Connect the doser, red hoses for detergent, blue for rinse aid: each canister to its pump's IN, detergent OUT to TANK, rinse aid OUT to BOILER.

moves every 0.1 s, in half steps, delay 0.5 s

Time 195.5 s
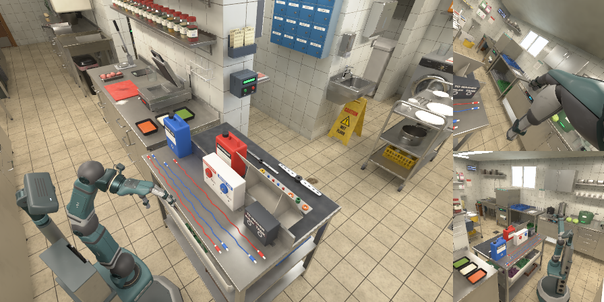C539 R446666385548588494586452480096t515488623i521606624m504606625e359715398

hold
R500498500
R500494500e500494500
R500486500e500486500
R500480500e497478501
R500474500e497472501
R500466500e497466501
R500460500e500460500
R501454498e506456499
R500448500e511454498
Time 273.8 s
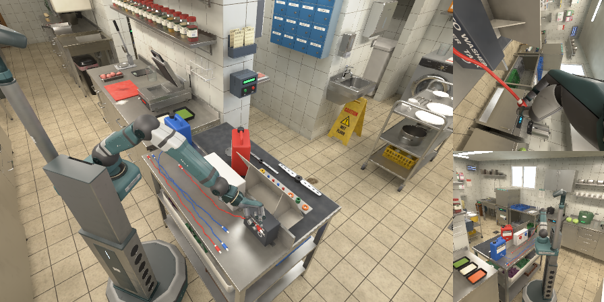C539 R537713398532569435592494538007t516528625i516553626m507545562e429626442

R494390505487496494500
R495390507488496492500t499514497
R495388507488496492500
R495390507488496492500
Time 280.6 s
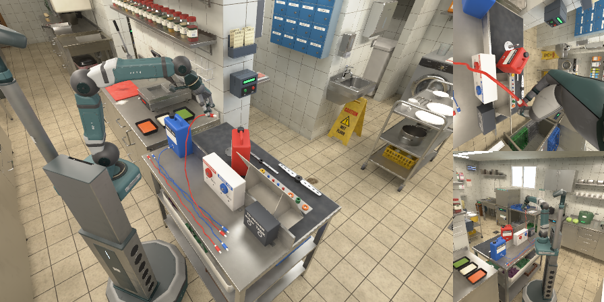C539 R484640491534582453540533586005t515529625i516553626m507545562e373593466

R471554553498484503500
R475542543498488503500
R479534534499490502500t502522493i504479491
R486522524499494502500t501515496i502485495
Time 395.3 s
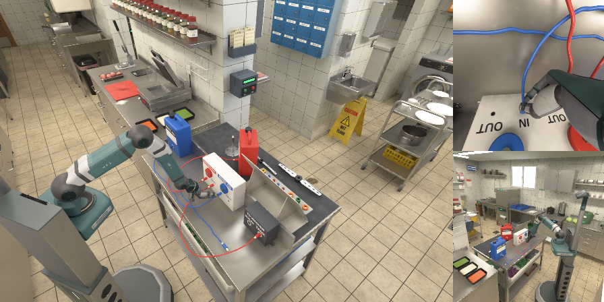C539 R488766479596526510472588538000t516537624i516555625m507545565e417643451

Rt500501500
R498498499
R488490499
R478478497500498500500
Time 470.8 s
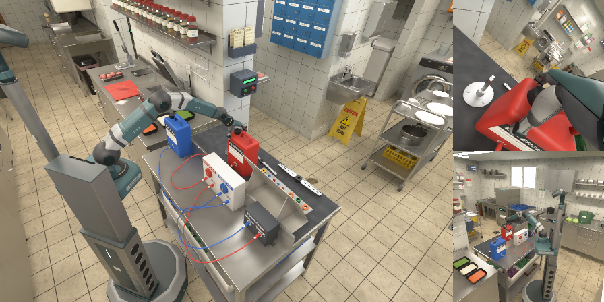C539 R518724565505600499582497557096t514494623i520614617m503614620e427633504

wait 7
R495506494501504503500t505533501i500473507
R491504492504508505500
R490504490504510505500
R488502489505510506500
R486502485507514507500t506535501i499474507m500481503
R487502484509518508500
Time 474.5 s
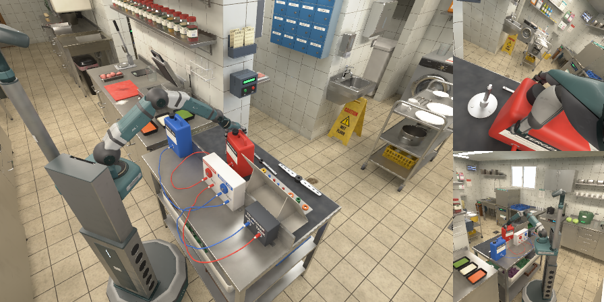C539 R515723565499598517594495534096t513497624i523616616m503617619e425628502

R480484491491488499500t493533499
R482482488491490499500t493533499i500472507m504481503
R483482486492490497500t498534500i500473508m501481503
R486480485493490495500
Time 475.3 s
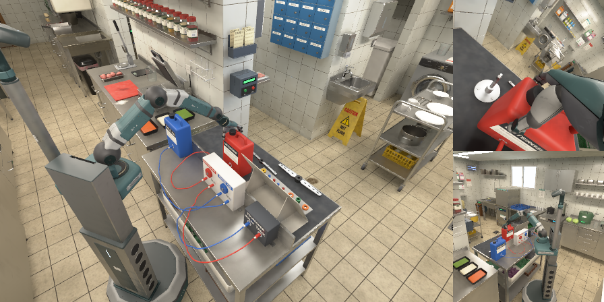C539 R510723563502600499583499556096t519496624i521615616m505616620e423626503

R489482480495490494500
R490484479495490494500
R490484479495492494500
R490484479495492494500
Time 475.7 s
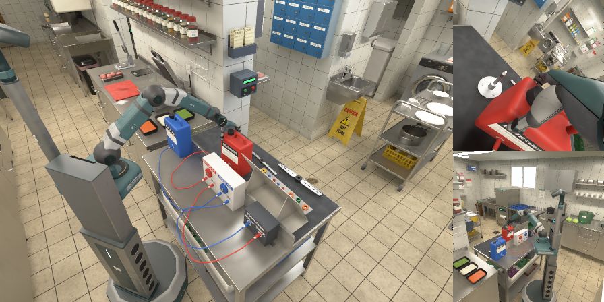C539 R508723562505600494578500563096t520496624i521616617m505616621e422624502

R494486481
hold
hold
hold
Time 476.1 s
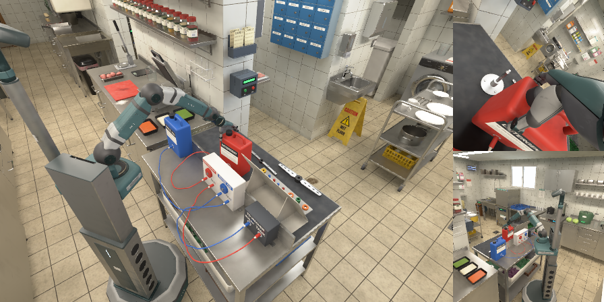C539 R505723560509599491573499569096t521496624i521616617m505616621e420622501

hold
hold
R505488486t499528501i500480506m499485502
R503488488500502500500t499509501i500493503m499495501
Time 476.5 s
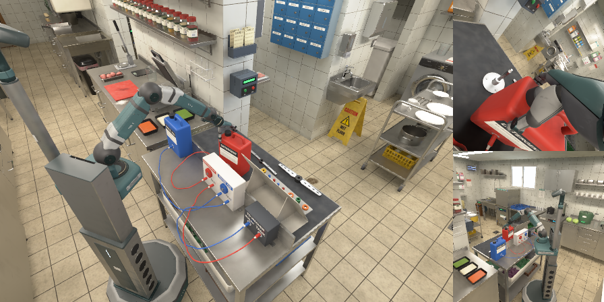C539 R504723559511599489570500571096t521496624i521616617m506616621e419621501

R504490491t500499500i500501499m500501499
R503490492501500498500t500497500i499503498m499503498
R502492494t500494500i499504497m499504497
R499496497t499483495i498509493m498512488
R499498502t500474486i499510491m498512486
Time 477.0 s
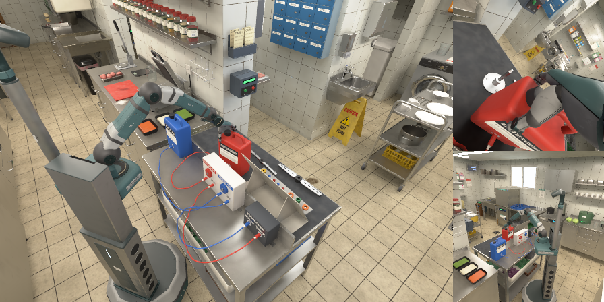C539 R504723560511599489570500571096t521496624i521616617m506616621e419621501

R501500506t496478487m498510488
R500500507500500500500i500503498m499503497
Rt496496496i500500501m500496505
Rm500494507
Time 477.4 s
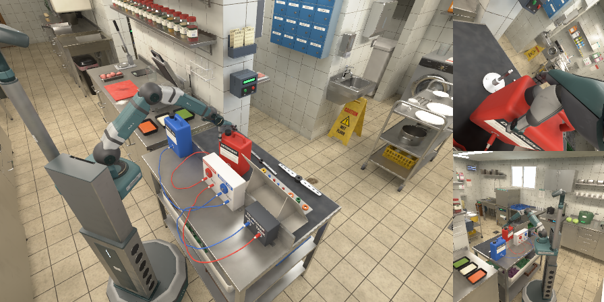C539 R504722560511599489570500572096t520493624i522622613m506621618e419621501

Rt499500499i500498502
R501500498t499500500i500495504m500497502
hold
hold
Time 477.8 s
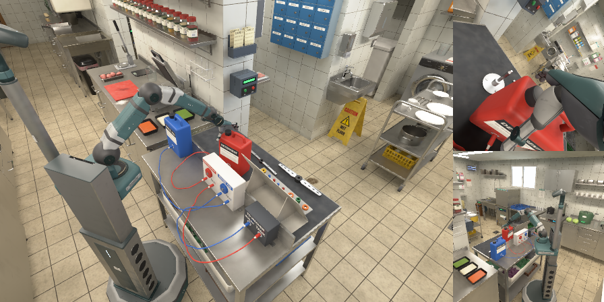C539 R504722560512599489570500572096t518468612i521631605m504633605e419621501

hold
hold
hold
R500474500
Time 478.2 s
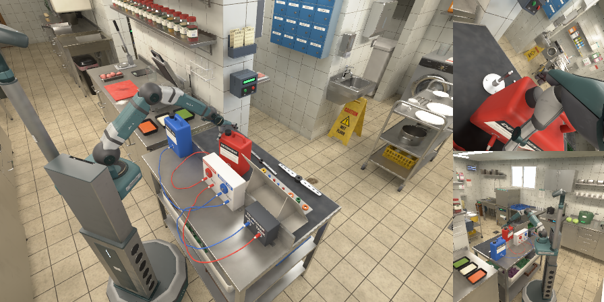C539 R504722561511599489570500572096t516467610i521629608m504627612e419621502

R499446502
R496420502
R493412500
R482412490502502501500
R469422479503504502500
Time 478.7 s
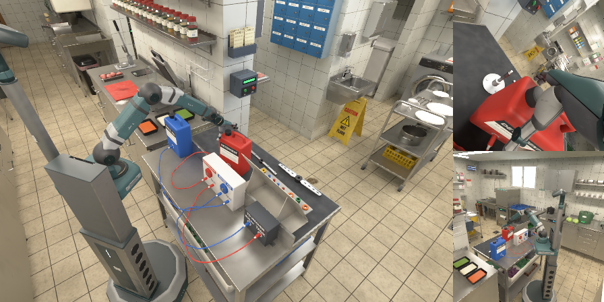C539 R504722561511599489570500572096t515467611i521626611m504626612e419621502

R448446459504508501500
R434470445506510502500
R427482437508512503500
R425484439508512503500
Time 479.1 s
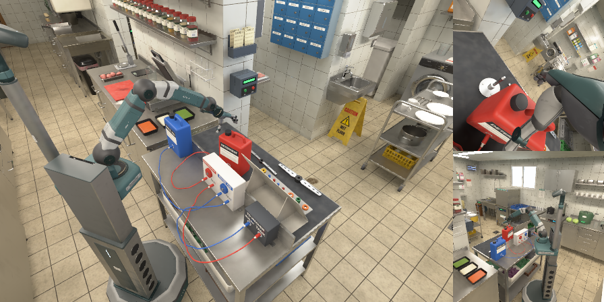C539 R503705561512599490570499572096t515467611i521626611m504626612e415616499

R424484438508512503500
R425484436507512505500
R427484437507512505500
R430484440508512503500
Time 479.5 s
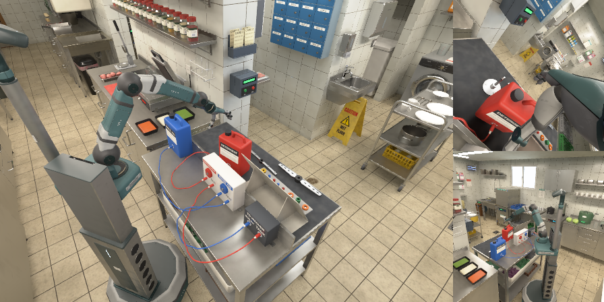C539 R491695552510599493574497567096t515467611i521626611m504626612e403605491

R434486445508512503500
R442488450505510503500
R452490460503508502500
R464492468503506502500
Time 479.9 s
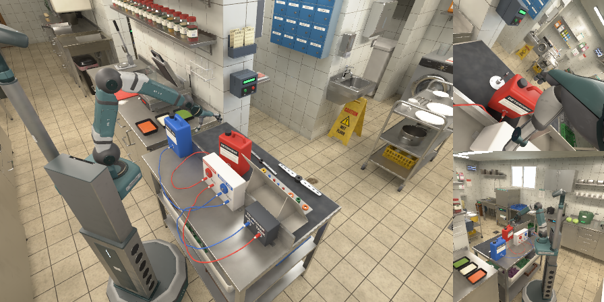C539 R475692539508600498580494560096t515467610i521626611m504626612e388597480

R479496481
R493500493501502503500
hold
hold
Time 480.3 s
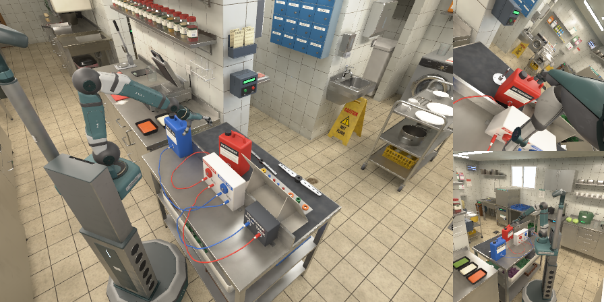C539 R462689529507600503584492554096t515467610i521626611m504626612e373593470

hold
hold
R500498500
hold
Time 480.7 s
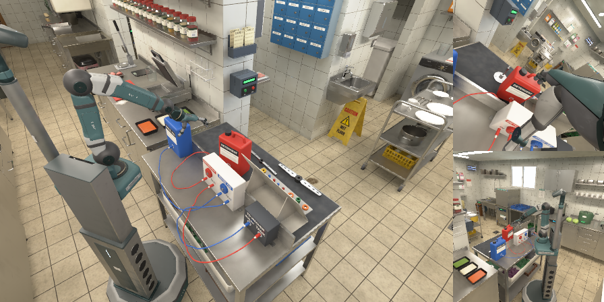C539 R458689525507600504586492551096t515467610i521626611m504626612e367593466

hold
hold
hold
hold
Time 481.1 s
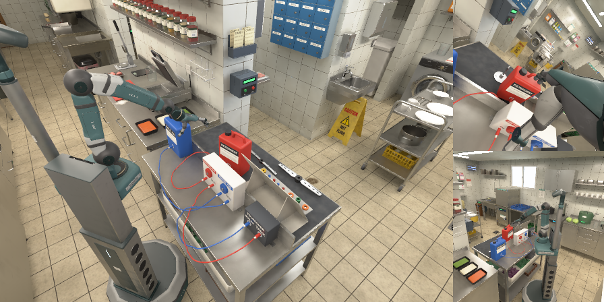C539 R458689526506600504586492551096t515467610i521626611m504626612e367593467

hold
hold
hold
hold
